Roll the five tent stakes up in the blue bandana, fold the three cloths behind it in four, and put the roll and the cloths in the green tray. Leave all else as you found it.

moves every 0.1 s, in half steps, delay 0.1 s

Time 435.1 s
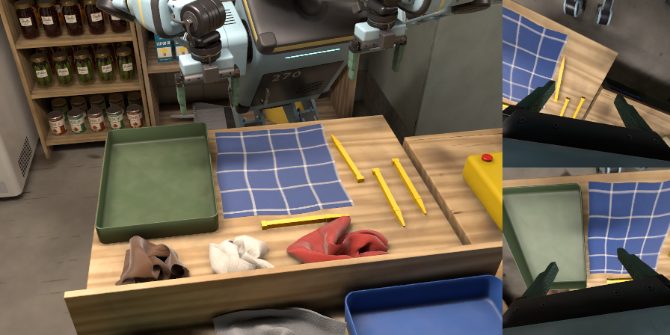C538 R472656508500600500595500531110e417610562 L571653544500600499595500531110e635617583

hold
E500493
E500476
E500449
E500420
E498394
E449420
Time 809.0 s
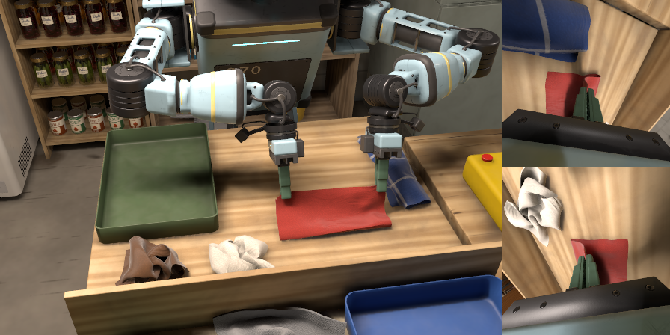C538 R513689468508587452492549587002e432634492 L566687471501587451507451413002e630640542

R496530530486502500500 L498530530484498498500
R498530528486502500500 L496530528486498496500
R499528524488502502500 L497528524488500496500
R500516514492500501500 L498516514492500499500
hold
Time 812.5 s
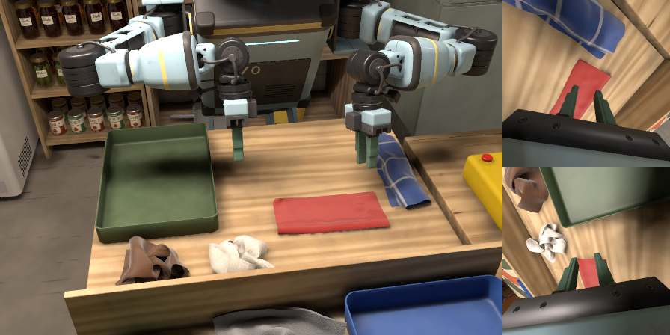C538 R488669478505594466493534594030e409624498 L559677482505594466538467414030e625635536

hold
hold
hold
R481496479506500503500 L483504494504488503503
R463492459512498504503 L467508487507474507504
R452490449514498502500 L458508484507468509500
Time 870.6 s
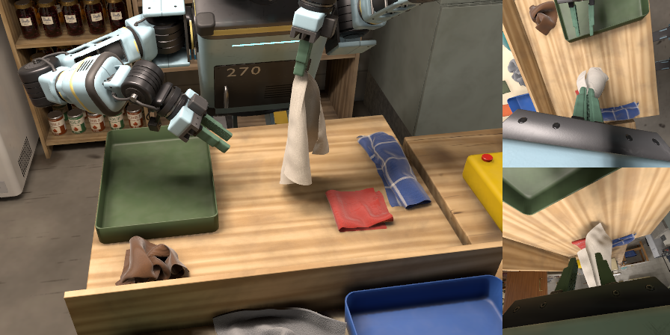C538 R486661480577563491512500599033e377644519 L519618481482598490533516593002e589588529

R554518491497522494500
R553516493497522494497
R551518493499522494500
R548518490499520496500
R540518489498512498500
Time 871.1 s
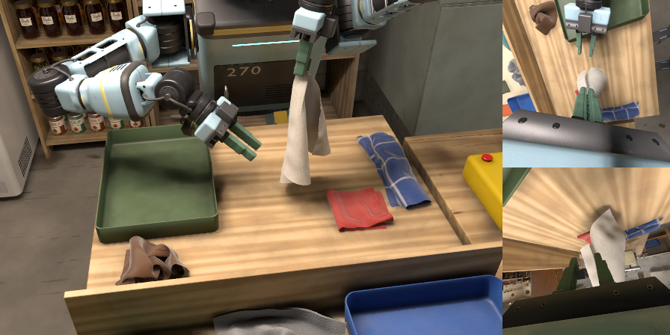C538 R499665478577559476530500596030e384646513 L519618481482598490533516593002e589588529

R534518490
R530520490
R528520490
R526520489
R525520491
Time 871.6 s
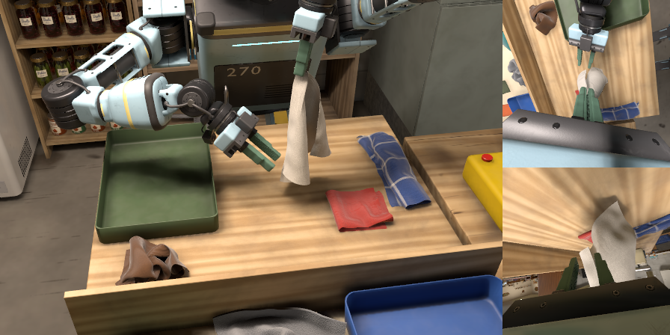C538 R509671476577558472534500594030e393650506 L519618481482598490533516593002e589588529

R525520491
R523518491
R515512494
hold
hold
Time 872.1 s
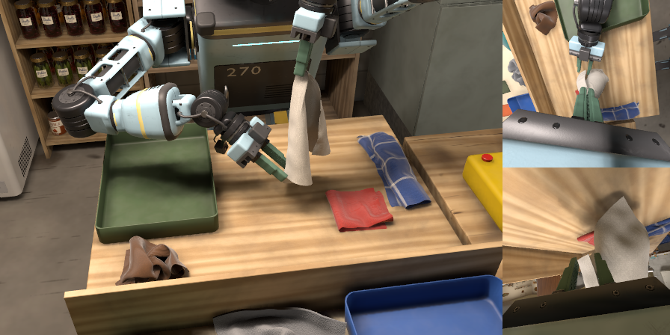C538 R515676474577558472534500594030e398653504 L519618481482598490533516593002e589588529

hold
hold
hold
hold
hold
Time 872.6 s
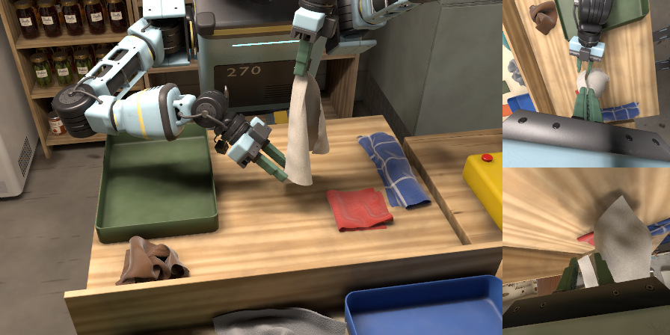C538 R515676474577558472534500594030e398653504 L519618481482598490533516593002e589588529

hold
hold
hold
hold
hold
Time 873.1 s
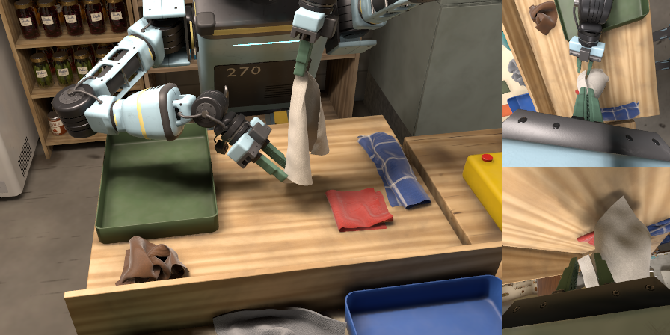C538 R515676474577558472534500594030e398653504 L519618481482598490533516593002e589588529

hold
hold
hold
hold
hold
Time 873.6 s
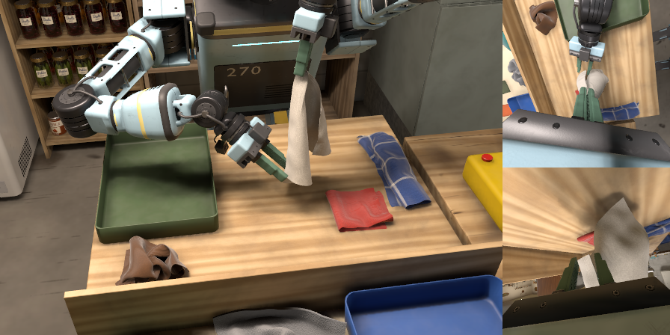C538 R515675474577558472534500594030e398653504 L519618481482598490533516593002e589588529

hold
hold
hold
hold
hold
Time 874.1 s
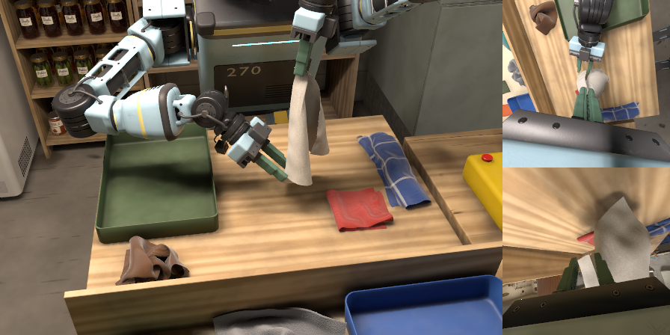C538 R515676474577558472534500594030e398653504 L519618481482598490533516593002e589588529

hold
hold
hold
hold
R503500496500500498497
R505500495500500498494
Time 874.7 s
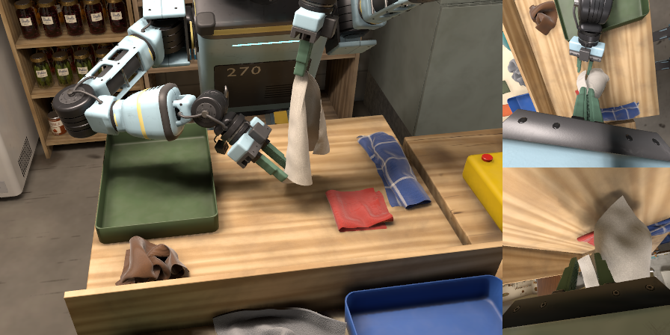C538 R515675473577557472534500594030e398653504 L519618481482598490533516593002e589588529

R507500495
R507498495500500500494
R505500495e505490495
R503500494500500500494e503490496
R501500494e502496498
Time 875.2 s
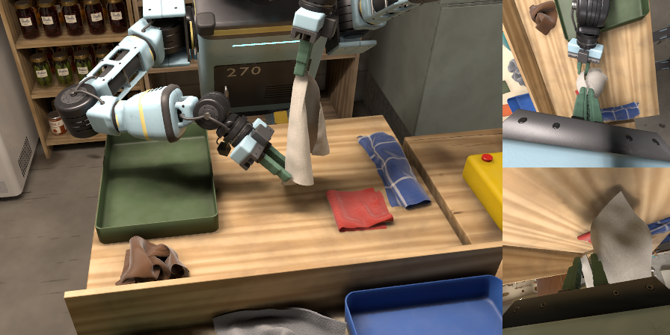C538 R516675472577557472534500594012e399652503 L519618481482598490533516593002e589588529

R501500494e504498499
Re504500499
hold
hold
R500500500500500500495
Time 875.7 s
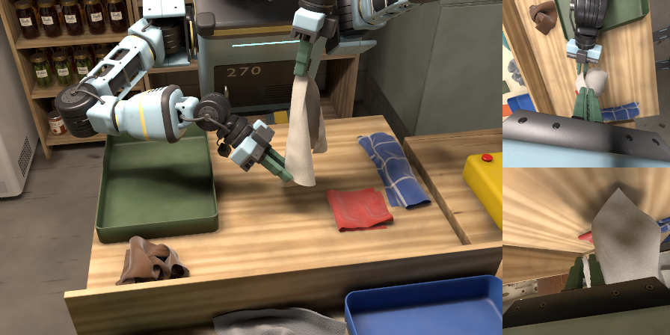C538 R516675471577557472534500594012e399652503 L519618481482598490533516593002e589588529

hold
R500500500500500500497
hold
R500500500500500500497
hold
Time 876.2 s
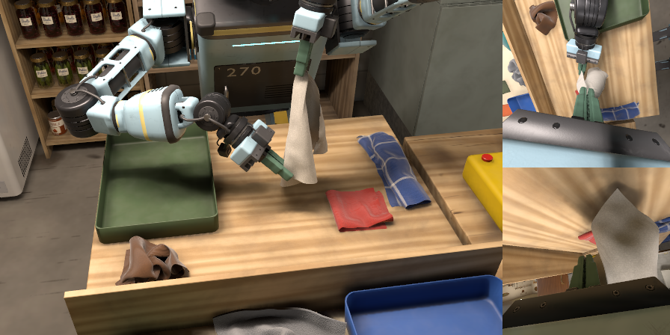C538 R516675471577557472534500594002e399652503 L519618481482598490533516593002e589588529

hold
R500500500500500500504
hold
hold
hold
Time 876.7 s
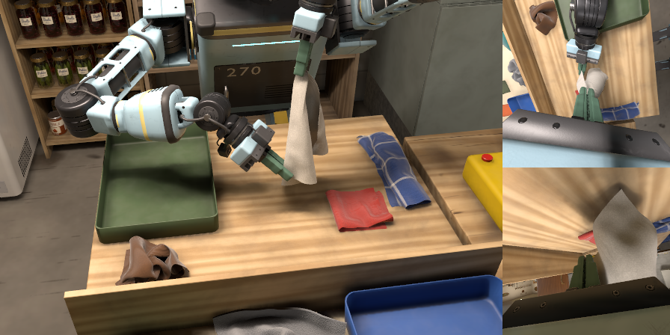C538 R516675471577557472534500594002e399652503 L519618481482598490533516593002e589588529

hold
hold
hold
hold
hold
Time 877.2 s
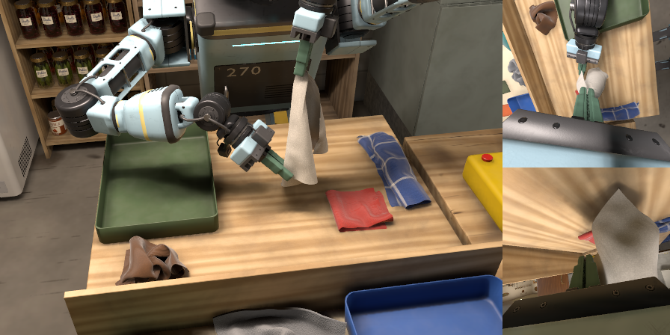C538 R516675471577557472534500594002e399652503 L519618481482598490533516593002e589588529

hold
hold
hold
hold
R469482506501492506500 L514506504501496504500
R440464512502484512500 L525510509503492508500
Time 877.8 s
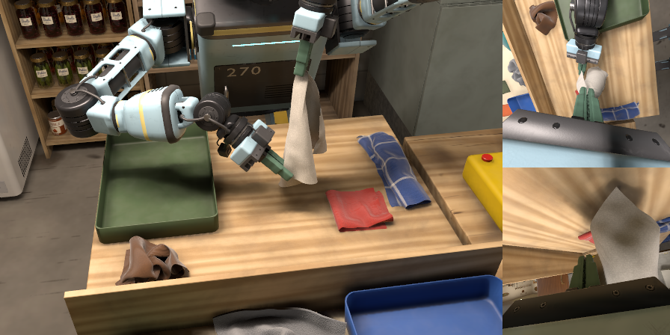C538 R516675471577558473534500594002e399652503 L519618481482598490533516593002e589588529

R429456515504480515500 L531512512502492512500
R431458517504478515500 L529514512502492512500
R435456517504478513500 L529516510503490510500
R441456516504478515500 L529514510503490510500
R455458518504480517500 L531514512505492511500
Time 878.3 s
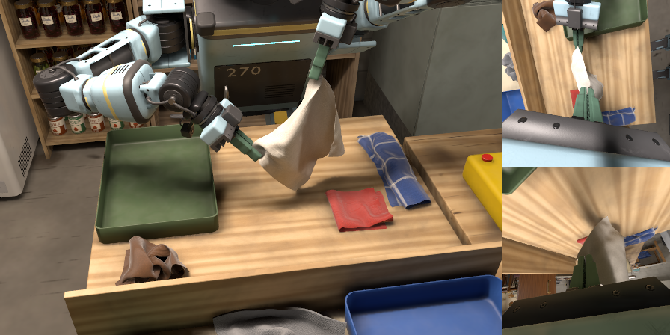C538 R497664475573568488516501599002e388642509 L527622484472596490523517596002e601593532

R473458519502484518500 L531516512505492511500
R483458518502486518500 L531516512504492513500e543518522
R487456520502484518500 L529516512504492513500
R491456521502484518500 L528516514505492511500
R493458519501486520500e528456484 L526516514505492511500
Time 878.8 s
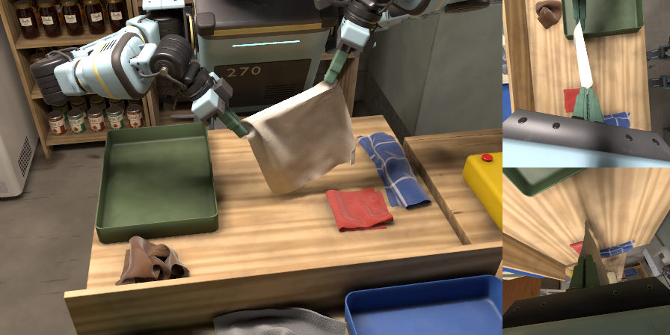C538 R491651481560580500499500600002e390632507 L536627488461592492513515598002e615599538

R498458516499488520500e528452486 L525514511505494511500
R502458514500490518500 L523514511505494509500
R504460515500492518500 L519514511505494509500
R506460513498494518500 L519516511505496509500
R506458513498492518500 L519512509503496506500
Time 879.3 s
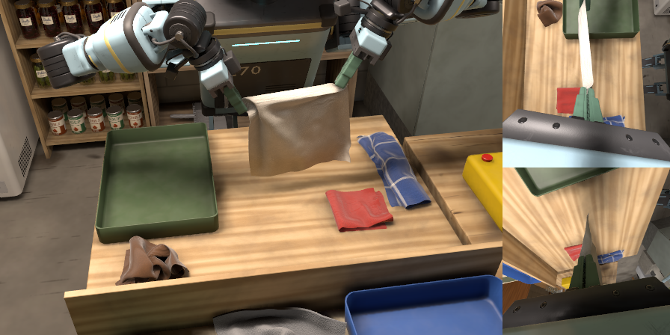C538 R491641484546589504491500600002e397623504 L541631491454588493507512599002e622604542

R506460513498492518500 L517512508503496506500
R503476508498496512500 L511508506
R502492502 L506504503
hold
hold
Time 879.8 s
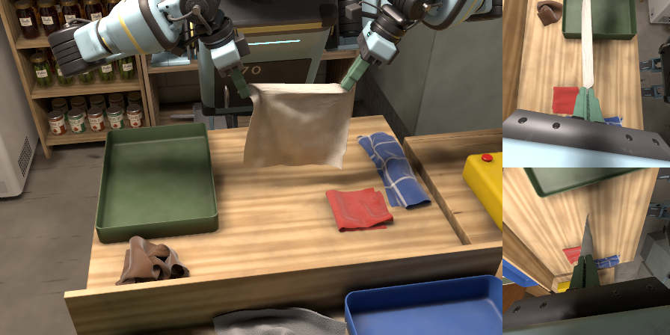C538 R492634486536593505486500599002e405615502 L544633492450586493505510599002e626608545

hold
hold
hold
hold
hold
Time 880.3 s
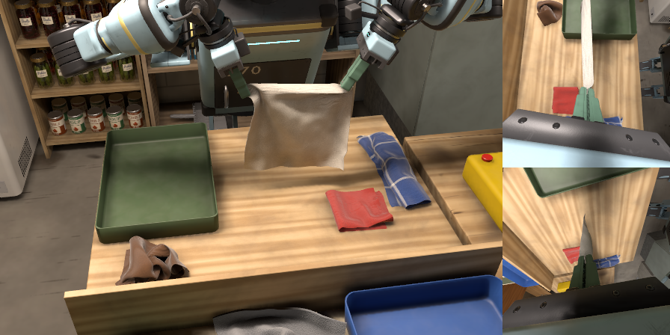C538 R492634486536593505486500599002e405615502 L544633493450586494505510599002e626608545

hold
hold
hold
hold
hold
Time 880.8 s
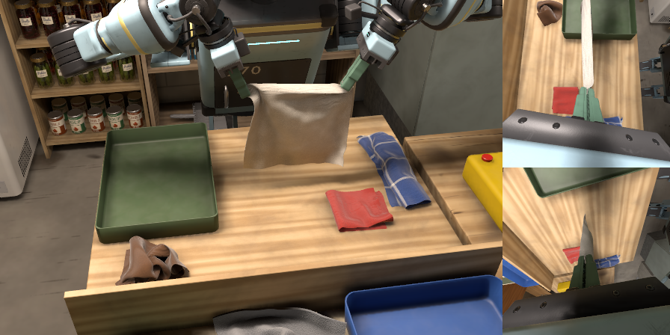C538 R492634486536593505486500599002e405615502 L544633493450586494505510599002e626608545

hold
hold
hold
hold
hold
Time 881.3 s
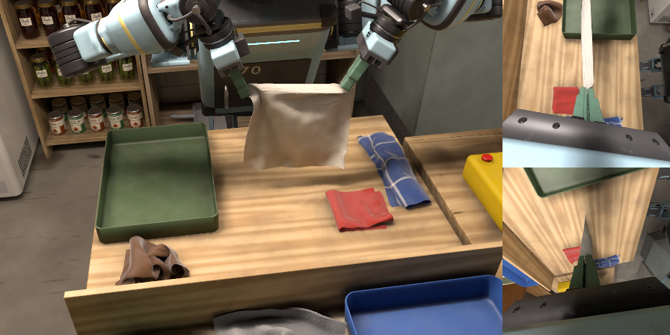C538 R492634486536593505486500599002e405615502 L544633493450586494505510599002e626608545

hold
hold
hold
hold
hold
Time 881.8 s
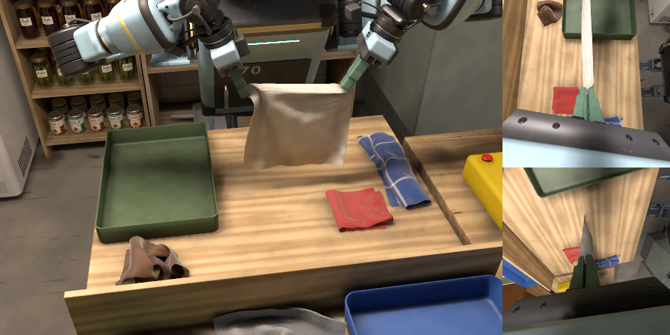C538 R492634486536593505486500599002e405615502 L544633493450586493505510599002e626608545

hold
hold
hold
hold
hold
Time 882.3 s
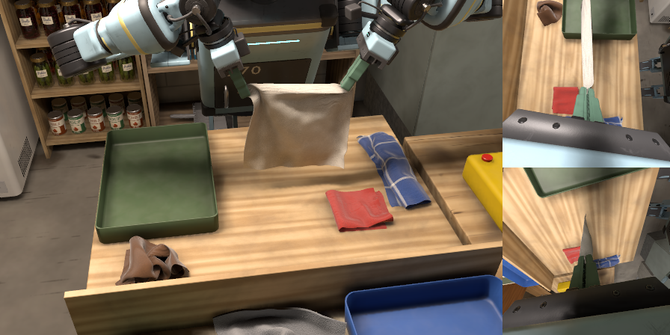C538 R492634486536593505486500599002e405615502 L544633493450586493505510599002e626608545

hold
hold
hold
R494510497500500498500 L500508498498498512500
R490520497501500496500 L499518496498496526500
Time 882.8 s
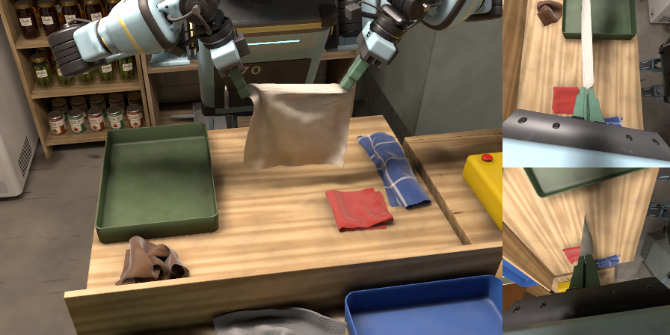C538 R492635486537593505486500599002e404615502 L544633492447585493504511599002e627609546

R489524494501500494500 L499522496498496530500
R489522492501500494500 L499522496498498530500
R489522494501500494500 L498522498498498530500
R489520494 L499520496498496528500
R492514497501500496500 L500512498500498518500
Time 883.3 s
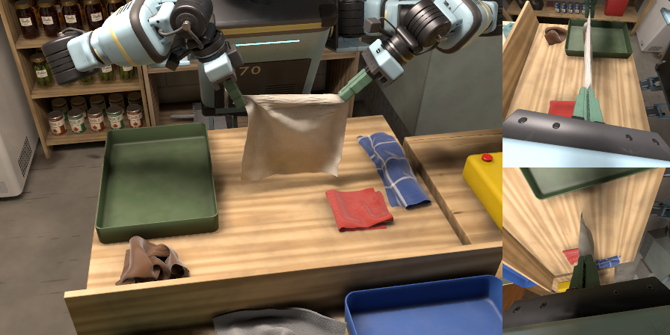C538 R490640485541591505486500599002e400621503 L543639491426567490498513599002e635621552

R496506497500500498500
hold
R496500499
hold
hold
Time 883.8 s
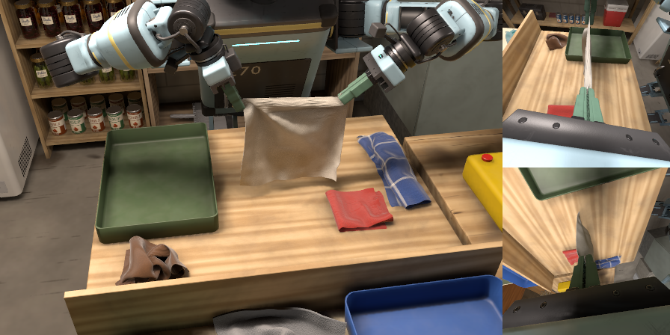C538 R490641485541591506486500599002e399621503 L543640491424564490498513599002e635623552

hold
hold
hold
hold
hold
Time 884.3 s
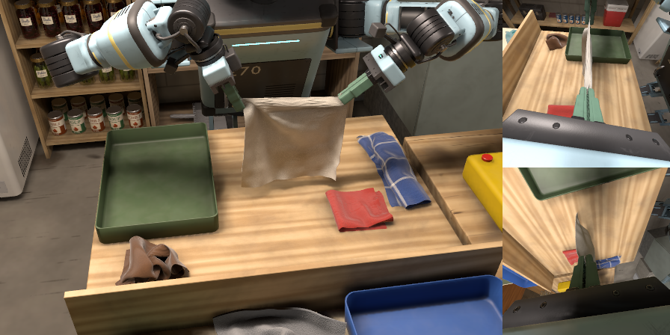C538 R490641485541591506486500599002e399621503 L543640491424564490498513599002e635623552

hold
hold
hold
hold
hold
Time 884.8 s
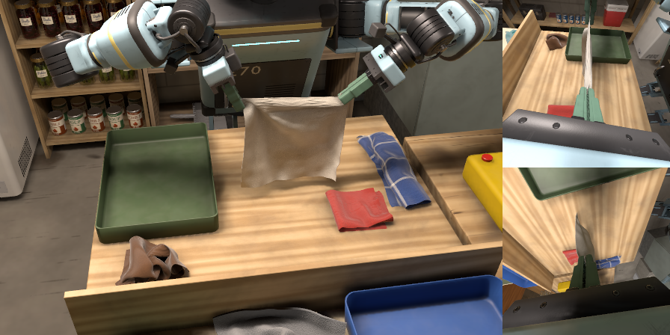C538 R490641485541591506486500599002e399621503 L543640491424564490498513599002e635623552

hold
hold
R499524506499500506500 L499524508501500494500e501496504
R500548516499500510500e498506500 L498546516502500488500e503496506
R498554526501500508500e492508503 L496552526504500488500
R496550532504502503500 L495548534505500491500
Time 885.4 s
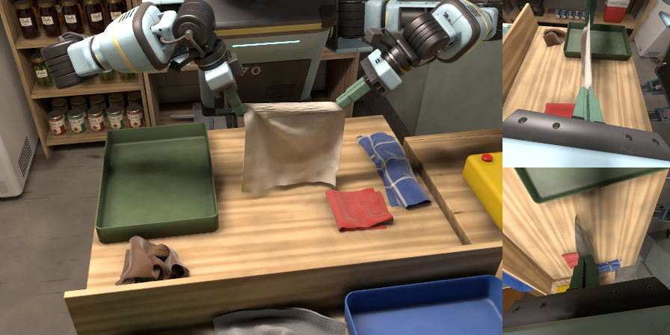C538 R490646487538592505486500599002e400622503 L542645493426567490498512599002e635623553

R495550538 L495548540505500493500
R494550542504500501500 L494548544505500493500
R493554548506500501500 L495552548507500493500
R493558552508500501500 L495556552507500491500
R491560553508500501500 L492558555509500491500
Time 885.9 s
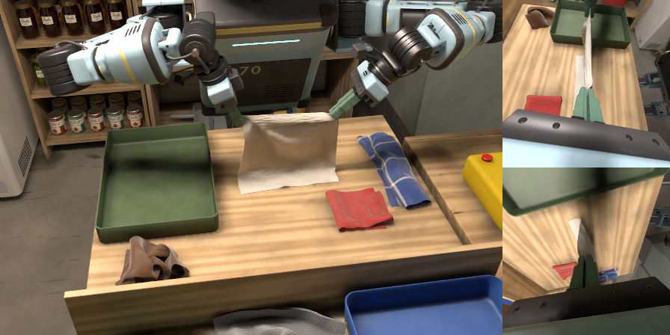C538 R488661499536593509487495599002e394630505 L541660505432573494499507600002e638626557

R490560555508500501500 L492560557509502491500
R493560554508500501500e485526508 L494560556509502491500
R493560554508500501500e487524508 L495558554509500491500e501506504
R491560551510500501500e489526509 L495558552511500491500e500506500
R492554547508498501500 L494552548511502493500e499506496
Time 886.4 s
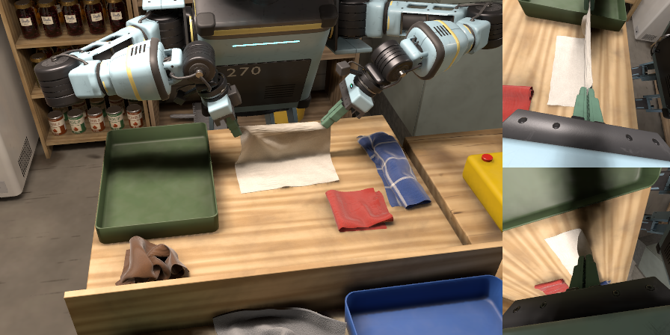C538 R487676513535592515487489599002e391636506 L539675519437578500500500600002e639629558

R496532530506500501500 L496534532507502495500e499506496
R499510510
hold
hold
hold
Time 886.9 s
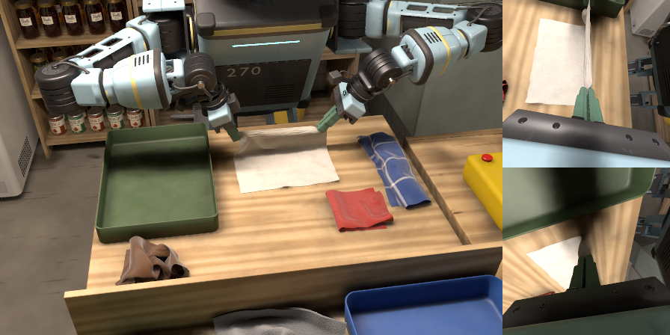C538 R486684519535592519487484598002e390640507 L538682525440580505501495600002e639630558

R503490478508498503500 L507492477508500497500
R508482459513498506500 L512484453517502494500
R511488451515498506500 L512488445517502494500
R510500453513500506500 L511500451515502496500
R508510457511500506500 L510510459512500498500
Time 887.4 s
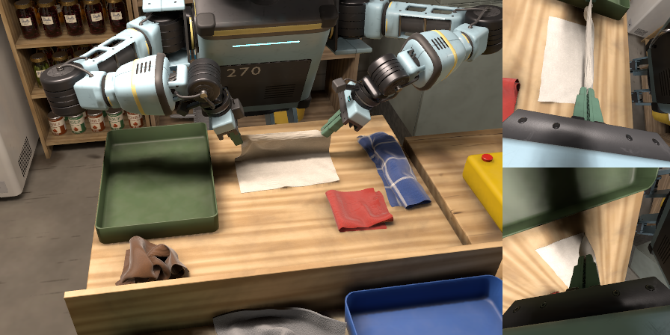C538 R488682510531591529487474596002e395640504 L540680515443581515501483599002e635629550

R507516461509498507500 L509516461510500497500
R507522463509498507500 L509522461511502495500
R507526465509500505500 L507528463511502495500
R507528467507500505500e524508489 L507532467509502495500
R506530469507498505500e524504489 L506530471508502497500
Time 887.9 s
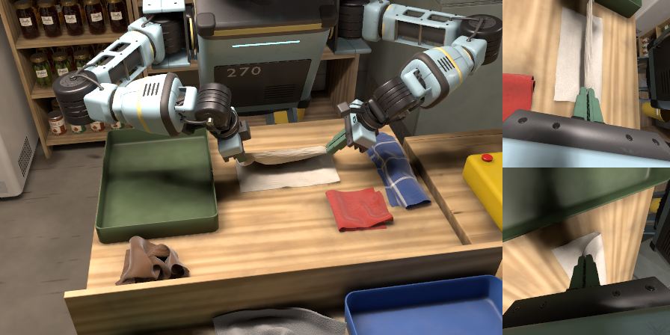C538 R490687501526589537487465593002e401642501 L542686506445580523502474597002e631631544

R506528473505498505500e521506491 L506530475506502497500
R505528478505498505500e519512493 L507530477507502495500
R503528480503498505500 L505528480
R502526484503498505500 L504526484505500497500
R501514490 L503516490
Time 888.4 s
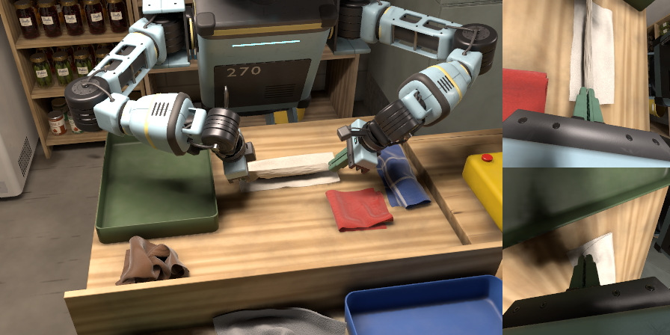C538 R491696494521588542487460591002e408646498 L543694499448580529502468595002e625635537

R501506496500500502500
hold
hold
R498502500502500500500 L498504498502502498500
R498508500504500503500 L498508498504502499500
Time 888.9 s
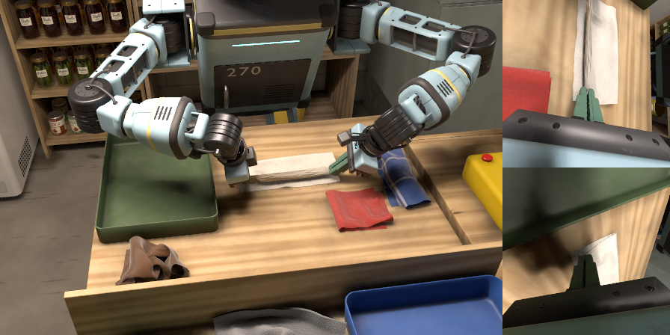C538 R491696493520588543488459590002e409646498 L543695498449581530502467594002e625636536

R496510499506498503500 L496510497506502499500
R496510499504498503500 L498510498504500499500
R498506500502500502500 L498506500502500498500
L500502500
hold
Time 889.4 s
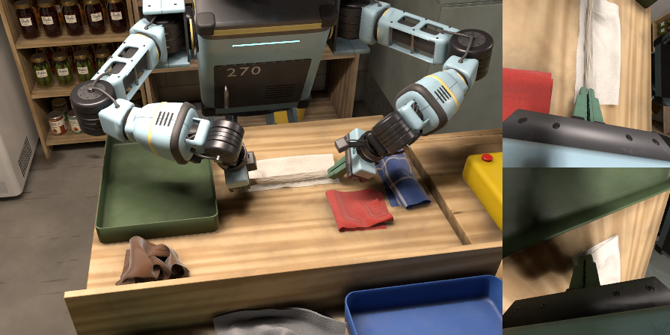C538 R490699493518587545488456589002e410647497 L543697498450580532503464593002e623637534

hold
R500498498500500500510 L500498500500500500510
R500496498500500500512 L500496500500500500512
R500492498 L502494498
R499490496 L503492496
R499486492 L505486491e495486495
